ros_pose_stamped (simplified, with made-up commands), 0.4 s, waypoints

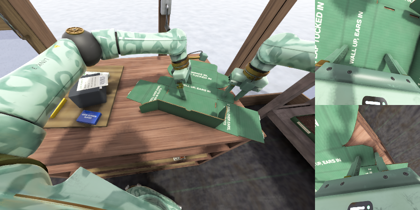R 663 -166 14, 0 7 -100, -1 -100 -7, 41. L 631 30 18, 0 -41 -91, -100 1 0, 110. Base. Camera 236 28 372, 56 22 -79, 37 -93 0
right_pose: {position: {x: 0.6629, y: -0.1655, z: 0.0143}, orientation: {x: -0.999, y: 0.003, z: 0.000, w: 0.037}}
right_gripper: {position: 0.0410}
left_pose: {position: {x: 0.6315, y: 0.0301, z: 0.0177}, orientation: {x: 0.686, y: -0.696, z: 0.148, w: 0.149}}
left_gripper: {position: 0.1099}
base: {forward: 0.0000, left: 0.0000, turn_left: 0.000}

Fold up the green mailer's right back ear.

right_pose: {position: {x: 0.6641, y: -0.1616, z: 0.0228}, orientation: {x: -0.999, y: 0.001, z: 0.003, w: 0.040}}
right_gripper: {position: 0.0397}
left_pose: {position: {x: 0.6317, y: 0.0283, z: 0.0067}, orientation: {x: 0.691, y: -0.692, z: 0.150, w: 0.144}}
left_gripper: {position: 0.1100}
base: {forward: 0.0000, left: 0.0001, turn_left: 0.000}
